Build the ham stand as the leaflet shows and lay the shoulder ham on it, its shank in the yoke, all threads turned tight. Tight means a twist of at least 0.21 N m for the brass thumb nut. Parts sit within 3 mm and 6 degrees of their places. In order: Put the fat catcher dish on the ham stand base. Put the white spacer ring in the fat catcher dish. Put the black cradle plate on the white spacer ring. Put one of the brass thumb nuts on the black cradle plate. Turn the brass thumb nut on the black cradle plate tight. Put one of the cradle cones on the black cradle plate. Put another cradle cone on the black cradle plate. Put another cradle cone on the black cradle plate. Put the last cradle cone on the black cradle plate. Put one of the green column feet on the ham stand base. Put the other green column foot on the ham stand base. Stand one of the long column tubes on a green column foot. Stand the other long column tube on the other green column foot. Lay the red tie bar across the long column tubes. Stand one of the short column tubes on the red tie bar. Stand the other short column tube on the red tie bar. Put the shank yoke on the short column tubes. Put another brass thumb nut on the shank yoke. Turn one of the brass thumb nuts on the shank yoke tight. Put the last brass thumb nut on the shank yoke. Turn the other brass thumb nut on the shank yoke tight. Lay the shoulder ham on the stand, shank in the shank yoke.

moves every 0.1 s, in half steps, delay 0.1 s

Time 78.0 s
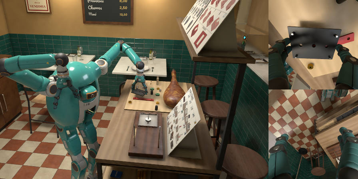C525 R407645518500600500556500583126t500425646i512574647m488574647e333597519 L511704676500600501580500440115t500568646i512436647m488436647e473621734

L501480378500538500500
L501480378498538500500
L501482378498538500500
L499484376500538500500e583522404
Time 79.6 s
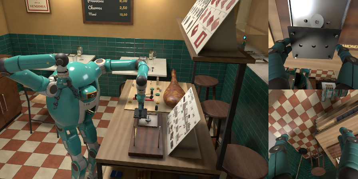C525 R407646518500600500556500583126t500425646i512574647m488574647e333597520 L512699581501600501492501400115t500568646i512436647m488436647e511638655

hold
hold
L500500500
L508500498
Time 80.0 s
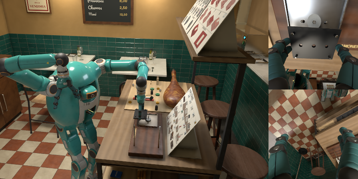C525 R407645518500600500556500583126t500425646i512574647m488574647e333597520 L512699581501600501491501400115t500568646i512436647m488436647e511638655

L524502499498500502500
L540502498498498502500
L554502497498496502500
L552502497
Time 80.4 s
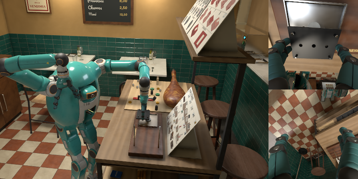C525 R407645518500600500556500583126t500425646i512574647m488574647e333597520 L520700581500600499493499400115t500568646i512436647m488436647e511639654

L542502498498498500500
L526502499
L510506499
L502510500
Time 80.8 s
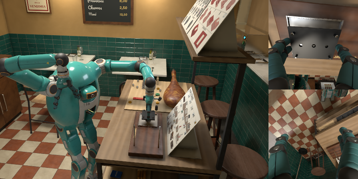C525 R407645518500600500556500583126t500425646i512574647m488574647e333597520 L526701581499600499494498400115t500568646i512436647m488436647e511640654

L500512500e502498500
L500516500
L500522500
L500522500
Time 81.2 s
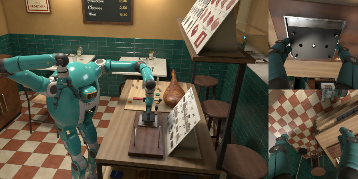C525 R407645518500600500556500583126t500425646i512574647m488574647e333598519 L526705581500600499494498400115t500568646i512436647m488436647e511641654

L500520500
L500512500
L500506500
hold
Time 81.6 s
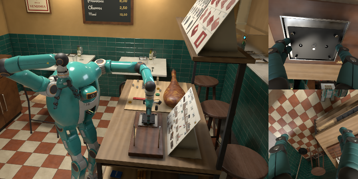C525 R407645518500600500556500583126t500425646i512574647m488574647e333598519 L526708581500600499494499400115t500568646i512436647m488436647e511643653

hold
Lt500487502i500511502m500510502
Lt500496501i500504501m500503501
Lt500501500i500499500m500499500
Lt500502500i500498500m500498500
Lt500503500i500497500m500497500
Lt500503500i500496500m500496500
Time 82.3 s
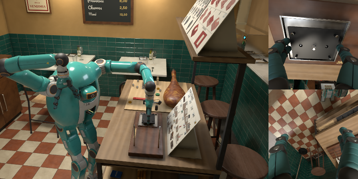C525 R407645518500600500556500583126t500425646i512574647m488574647e333598519 L526708581500600499494499400120t500571645i512434647m488433647e511643653

Lt500504500i500494500m500494500
Li500495500
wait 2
L500498500
L500480500
L500460500
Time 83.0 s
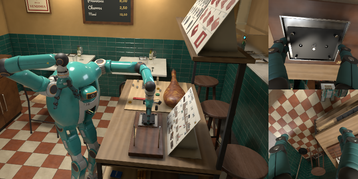C525 R407645518500600500556500583126t500425646i512574647m488574647e333598519 L526707581500600499494499400126t500575645i512427646m488427647e511642653

L500454502
L500460502
L500476502
hold
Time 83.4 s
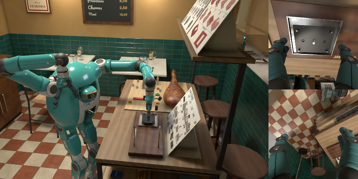C525 R407645518500600500556500583126t500425646i512574647m488574647e333598519 L526698581500600498494498400126t500575645i512427646m488427647e511638654

hold
hold
L507494522500502500500t500491500i500509500m500509500
L513488551500504500500t500487500i500513500m500512500
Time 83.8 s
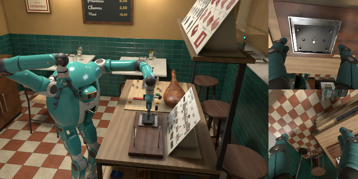C525 R407646518500600500556500583126t500425646i512574647m488574647e333598519 L527697583500600499493499400126t500573646i512429647m488429647e511638656

L519486583500506500500t500488500i500512500m500511500
L522490605500506500500t500491500i500511500m500511500
L525494620500506500500t500494500i500512500m500511500
L527498622500508502500t500494500i500512500m500511500
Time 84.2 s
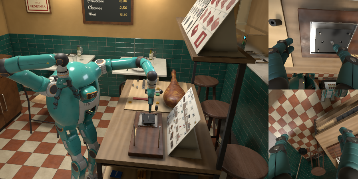C525 R407645518500600500556500583126t500425646i512574647m488574647e333598519 L531695604500600498489498401096t500559646i512445647m488445647e512636676

L527500624502508502500t500494500i500511500m500511500
L527502624502508500500t500493500i500512500m500511500e472484601
L527502624500508500500t500492500i500512500m500512500
L527502624500508500500t500492500i500512500m500512500
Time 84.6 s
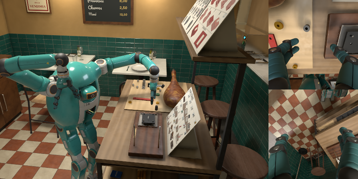C525 R407645518500600500556500583126t500425646i512574647m488574647e333597519 L536695631500600498483498402075t500551646i512460647m488458647e506633698

L529504624502506500500t500491500i500512500m500512500
L529504624502506500500t500491500i500511500m500512500
L527506624500508500500t500491500i500505500m500505500
L527506624500508500500t500489500i500504500m500505500
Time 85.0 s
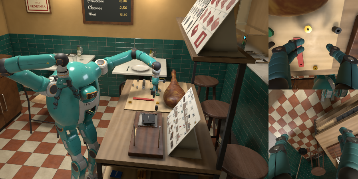C525 R407646518500600500556500583126t500425646i512574647m488574647e333597519 L542696657500600499477499403052t500540646i512472647m488471647e496631715

L527508626502508500500t500488500
L529510624502508498500t500499499i500503499m500503499
L527512624500508498500t500495499i500506499m500507499
L527514624500508498500t500498500i500501500m500501500
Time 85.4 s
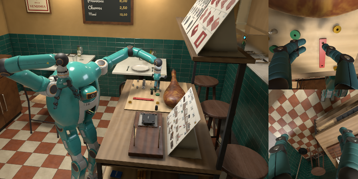C525 R407645518500600500556500583126t500425646i512574647m488574647e333597519 L548698685500600499472499404041t500533645i512475646m488475646e487628725

L527516622502508500500t500491498i500504499m500504499
L527516622502506500500t500498500i500498500m500498500
L525516620500506498500t500498500
L524516609500508498500i500497501
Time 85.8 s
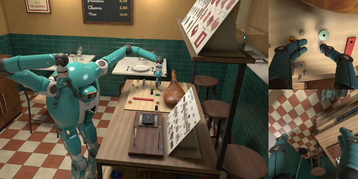C525 R407645518500600500556500583126t500425646i512574647m488574647e333597519 L553701711500600499467499406035t500527645i512476646m488476646e483627728

L519516585
L513516555502504500500
L506512528
hold
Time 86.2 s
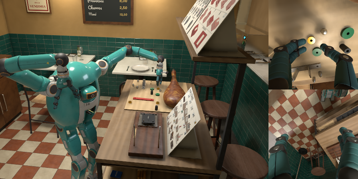C525 R407645518500600500556500583126t500425646i512574647m488574647e333597519 L556704724500600500464500407035t500527645i512474647m488475646e484629728

hold
hold
L498516500
L496534500
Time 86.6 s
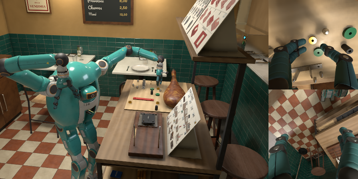C525 R407645518500600500556500583126t500425646i512574647m488574647e333597519 L556705724500600500464500407035t500527645i512474647m488475646e484629728

L496544500
L496542500
L496534500
L498524500
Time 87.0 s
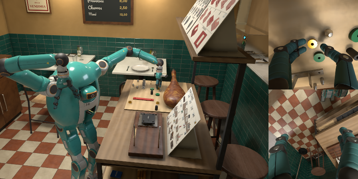C525 R407645518500600500556500583126t500425646i512574647m488574647e333597519 L555714724500600500464500407035t500527645i512474647m488475646e485631728

L500512500
hold
hold
Lt500497501i500505500m500503501
Lt500496501m500504501
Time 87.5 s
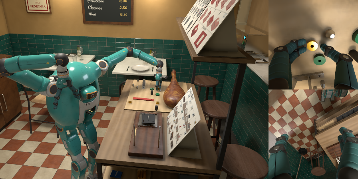C525 R407645518500600500556500583126t500425646i512574647m488574647e333597519 L555716724500600500464500407034t500526645i512475647m488475646e486631728

Lt500495500i500505500m500505500
Lt500494500i500505500m500506500
Lt500494500i500505500m500506500
Lt500495500i500506500m500505500
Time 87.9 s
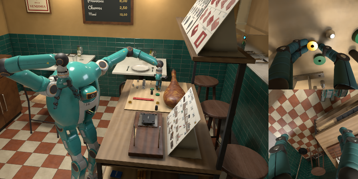C525 R407645518500600500556500583126t500425646i512574647m488574647e333597519 L555716724500600500464500407022t500520646i512480647m488481647e486631728

Lt500499500i500501500m500506500
Lt500498499i500502499m500502499
Lt500493497i500505498m500504498
Lt500489496i500508497m500506497
L500498500t500491497i500507498
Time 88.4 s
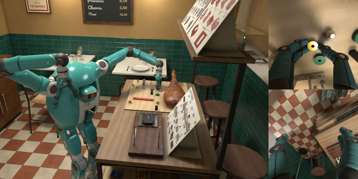C525 R407645518500600500556500583126t500425646i512574647m488574647e333597519 L555716724500600500464500407019t500519646i512482647m488483647e486631728

L500482500
L500460496
L495440478
L487434451500498500500
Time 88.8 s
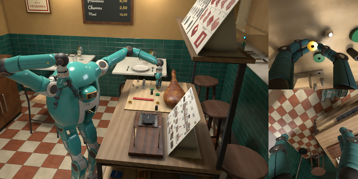C525 R407645518500600500556500583126t500425646i512574647m488574647e333597519 L555710723500600500464500407018t500518645i512482647m488484646e484629728

L479450417500494500500
L472474388500492500500
L469488376500494502500
L467490376500494502500
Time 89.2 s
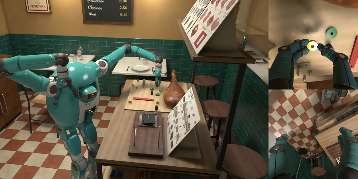C525 R407645518500600500556500583126t500425646i512574647m488574647e333597519 L550701704501600501467501405018t500518645i512482647m488484646e483626729

L467490374498492500500
L467490374498492500500
L465492374500494502500
L467492376500494502500
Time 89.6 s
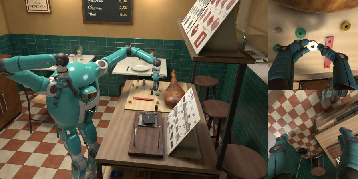C525 R407645518500600500556500583126t500425646i512574647m488574647e333597519 L543699677501600500472501404018t500518645i512482647m488484646e489629724

L467492376500492500500e547516450
L467490376500492500500e549518441
L467490374498494502500e552522431
L467492376498494502500
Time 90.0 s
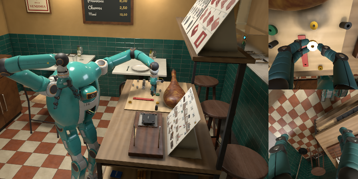C525 R407645518500600500556500583126t500425646i512574647m488574647e333597519 L536697650501600501477501403018t500518645i512482647m488484646e500634711

L467492376500492500500
L467488374500492500500
L465492376500492500500
L465492376500494500500
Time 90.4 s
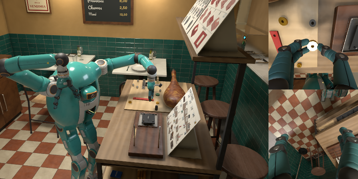C525 R407645518500600500556500583126t500425646i512574647m488574647e333598519 L530696623500600500483500402018t500518645i512482647m488484646e509638691

L467492376500494500500
L467494376500494500500e510502384
L466498382500494500500
L470504392498494500500
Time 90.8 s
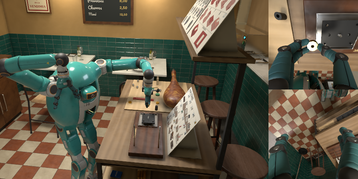C525 R407645518500600500556500583126t500425646i512574647m488574647e333597519 L523694596500600501487501401018t500518645i512482647m488484646e512640666

L478520419498494500500
L487526449
L495518478
L498506494
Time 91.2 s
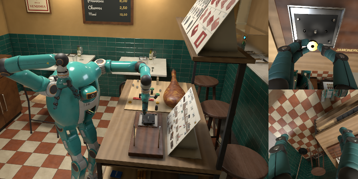C525 R407646518500600500556500583126t500425646i512574647m488574647e333597519 L519698581500600500491500400018t500518645i512482647m488484646e511642654

L500500500
hold
L502500500
L514502499500500498500
L528506498500500496500
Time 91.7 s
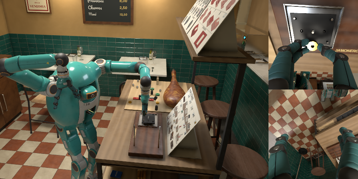C525 R407645518500600500556500583126t500425646i512574647m488574647e333597519 L519699580500600500491500400018t500518645i512482647m488484646e511643654

L532508498500500496500
L528508498500500496500
L518508499
L506508500
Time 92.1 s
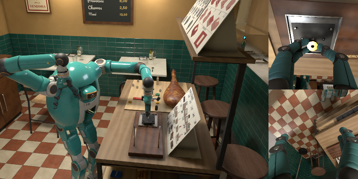C525 R407645518500600500556500583126t500425646i512574647m488574647e333597519 L525700580503600500491501400018t500518645i512482647m488484646e511643652

L500510500
L500514500
L500516500
L500514500
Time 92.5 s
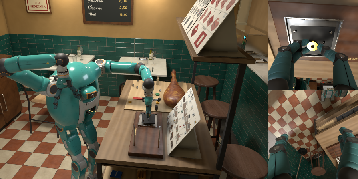C525 R407645518500600500556500583126t500425646i512574647m488574647e333597519 L526703580503600500491500400018t500518645i512482647m488484646e511645652

hold
L500502500
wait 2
Lt500494498i500505498m500504499
Lt500498500i500502500m500501500
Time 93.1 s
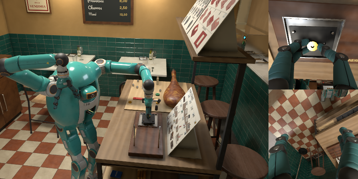C525 R407646518500600500556500583126t500425646i512574647m488574647e333597519 L526704580503600500491501400020t500519646i512481647m488483647e511645652

Lt500501500i500499500m500499500
Lt500502500i500498500m500498500
Lt500503500i500497500m500497500
Lt500504500i500496500m500496500
Lt500512500i500488500m500487500
Lt500519500i500481500m500480500
Lt500524500i500476500m500475500
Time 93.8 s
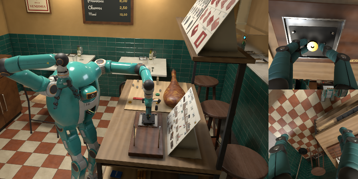C525 R407645518500600500556500583126t500425646i512574647m488574647e333597519 L526704580503600500491501400036t500527646i512473647m488475647e511645652

Lt500526500i500474500m500473500
Lt500521499i500479499m500479499
Lm500487499
hold
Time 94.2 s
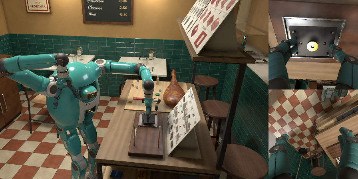C525 R407645518500600500556500583126t500425646i512574647m488574647e333597519 L526704580503600500491501400093t500556646i512445647m488446647e511645652

Lt500502500i500498500
hold
hold
L500500504
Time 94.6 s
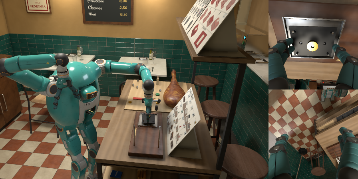C525 R407645518500600500556500583126t500425646i512574647m488574647e333597519 L526704580503600500491501400100t500559645i512442647m488443646e511645652

L503500518500500504500
L506500536500500506500
L508500544
L503500546500500502500
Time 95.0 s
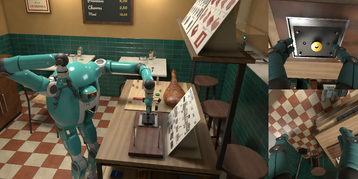C525 R407645518500600500556500583126t500425646i512574647m488574647e333597519 L526704585501600500491500400100t500559645i512442647m488442646e512645659

L485500547
L471500549
L477502547
L498500542t500494501
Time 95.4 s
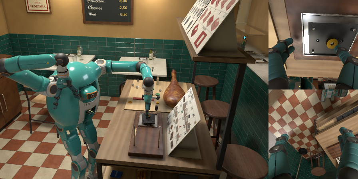C525 R407646518500600501556500583126t500425646i512574647m488574647e333597519 L523704595501600500490500400105t500564645i512442647m488442646e513645669

L523500525t500494501
L540502504t500496501
L549502483t500499500
L548502465t500504499
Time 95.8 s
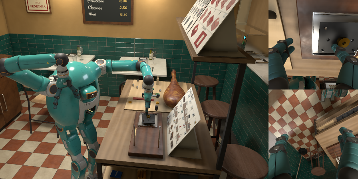C525 R407645519500600500556500583126t500425646i512574647m488574647e333597519 L527704599500600500490500401094t500553646i512442647m488442646e513645670

L526502455t500508499
L502500458t500511499
L475498475t500510499
L460500494t500505499
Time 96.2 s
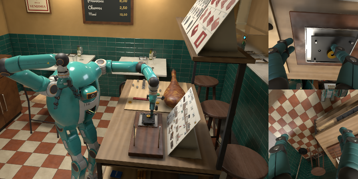C525 R407646518500600500556500583126t500425646i512574647m488574647e333597519 L532704591500600500491500400100t500559646i512442647m488442646e512645663

L455502516t500500499
L458502532t500497500
L476500541t500494501
L498500538t500492502
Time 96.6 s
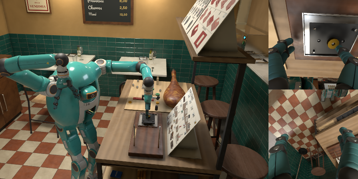C525 R407646518500600500556500583126t500425646i512574647m488574647e333597519 L523704595501600500490500400106t500565644i512442647m488442646e513645669

L523500523t500493502
L540500504t500495501
L551500483t500499500
L550502465
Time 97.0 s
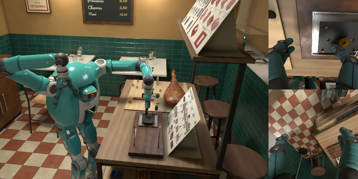C525 R407645519500600500556500583126t500425646i512574647m488574647e333597519 L527704599500600500490500401094t500553646i512442647m488442646e513645670

L528502455t500508499
L502500458t500510499
L475498475t500510499
L460498496t500504500
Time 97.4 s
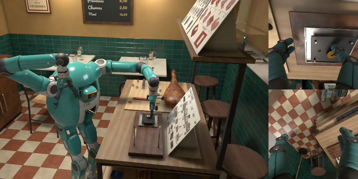C525 R407646518500600500556500583126t500425646i512574647m488574647e333597519 L532705591500600500491500400100t500559645i512442647m488442646e513646663

L455500518t500501500e501490524
L458502532t500497500
L474500541t500493501
L496502540t500491501
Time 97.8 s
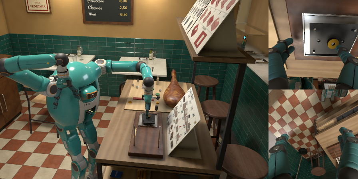C525 R407645518500600500556500583126t500425646i512574647m488574647e333597519 L523704595501600500490500400106t500565644i512442647m488442646e513644669

L523500523t500493501
L540502504t500496501
L547500483t500500501
L546500466t500505500
